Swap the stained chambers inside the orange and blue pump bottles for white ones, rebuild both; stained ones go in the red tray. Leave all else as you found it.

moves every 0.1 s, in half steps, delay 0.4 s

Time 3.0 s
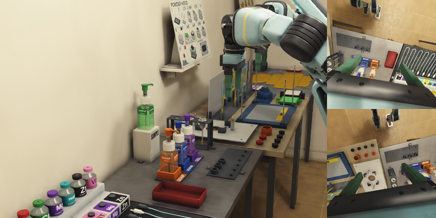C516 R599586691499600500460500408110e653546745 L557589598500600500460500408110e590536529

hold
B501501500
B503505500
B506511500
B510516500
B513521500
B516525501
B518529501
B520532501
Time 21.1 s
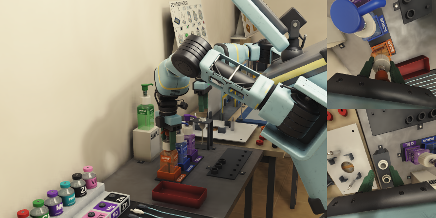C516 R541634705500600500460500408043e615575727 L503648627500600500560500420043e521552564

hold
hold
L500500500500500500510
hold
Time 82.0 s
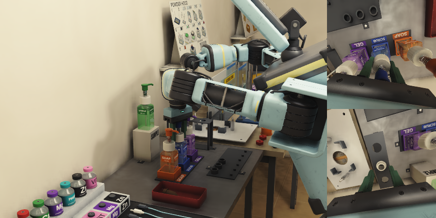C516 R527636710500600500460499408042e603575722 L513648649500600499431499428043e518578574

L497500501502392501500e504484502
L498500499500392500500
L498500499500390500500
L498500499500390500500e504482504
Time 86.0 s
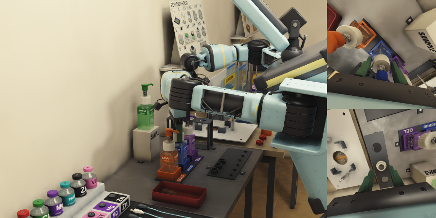C516 R527636710500600500460499408042e603575722 L512648649500600500495500600053e516583572

L500500500502566501500
L498500499500524500500
hold
L502500501500500500480
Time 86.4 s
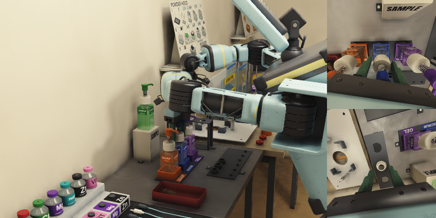C516 R527636710500600500460500408042e603575722 L513648649500600500569500572053e516585572

hold
hold
hold
L500500500500492500500
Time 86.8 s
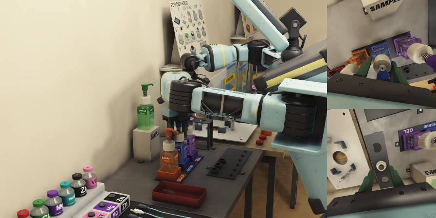C516 R527636710500600500460499408042e603575722 L512648649500600500582500557051e516584572

L500500500500454500500
L500498500500412500500
L500498500500390500500e501492503
L500498500499388497500
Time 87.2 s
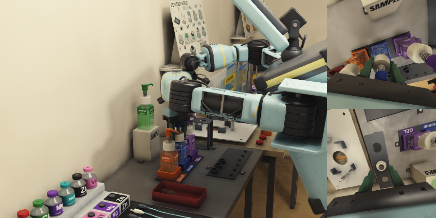C516 R527636710500600500460500408042e603575722 L513648649500600500582500558043e516584572

L500498500501388498500e500490500
L500500500500388500500
L499498502500388500500e502490501
L499498502501386498500
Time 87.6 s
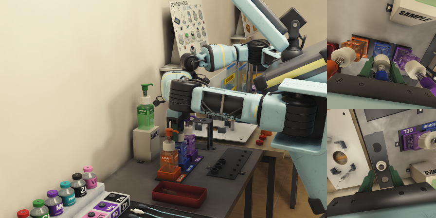C516 R527636710500600500460500408042e603575722 L513648649500600500531500595043e516584572

L499498502501386498500e502486501
L499500502501386498500
L501500503500388500500
L501500503502388501500e501488498
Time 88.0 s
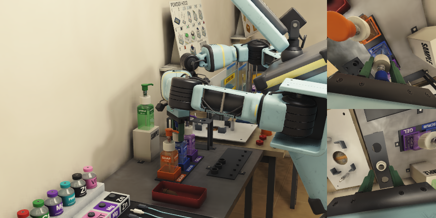C516 R527636710500600500460500408042e603575722 L513648649500600499452500588043e516582573

L499498502502388501500
L499498502501386498500
L500498500501388498500e501490498
L500498500500388500500
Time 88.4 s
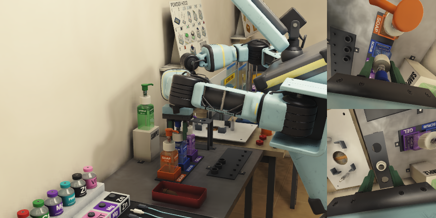C516 R527636710500600500460500408042e603575722 L513648649500600499403500523043e517581573

L500498500500386500500e504484502
L499500502500386500500
L499500502500388500500e504488502
L500500500500388500500
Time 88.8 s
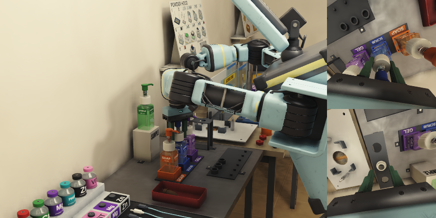C516 R527636710500600500460499408042e603575722 L513647649500600500417500444043e517578573

L500500500500386500500e504482500
L498500499500388500500
L500500500500388500500
L500500500500386500500e506482505
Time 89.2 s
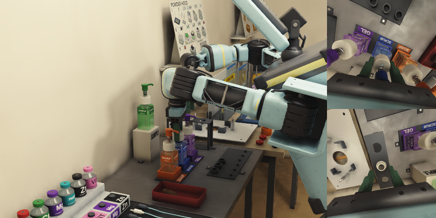C516 R527637710500600500460500408042e603575722 L513647649500600499486499401043e518576574

L500500500500388500500
L500500500500396500500
L500500500500434500500e505490507
L499500502500474500500
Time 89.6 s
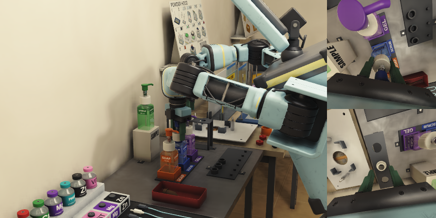C516 R527636710500600500460499408042e603575722 L513647649500600500564500423043e519573574

hold
hold
L500500500500500500510
hold
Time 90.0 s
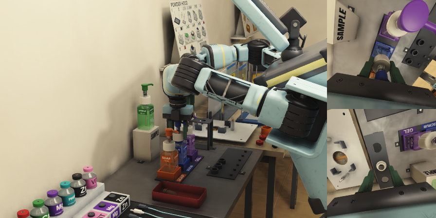C516 R527636710500600500460500408042e603575722 L513647649500600500596500473043e520570575

hold
hold
L498500499500508500500
L500500500500546500500
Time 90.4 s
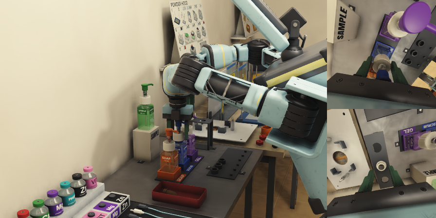C516 R527636710500600500460500408042e603575722 L513647649500600500597500474053e521569576

L500500500502588501500e494510495
L500500500502608501500
L500500500500612500500
L500500500500612500500e496512496
L498500499502612501500
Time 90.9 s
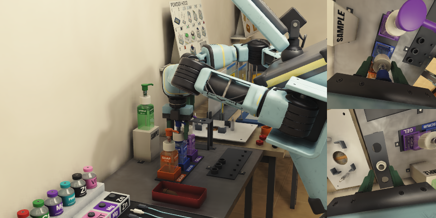C516 R527636710500600500460499408042e603575722 L512647649500600500592500461053e520570575

L500500500501612503500
L500500500499612502500e496514498
L500500500500612500500
L500500500500612500500e497508496
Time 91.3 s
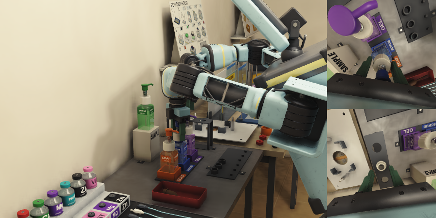C516 R527636710500600500460500408042e603575722 L513647649500600500535500406053e519573574

L500500500500614500500
L500500500502614501500
L500502500502614501500e496514496
L500500500501612503500
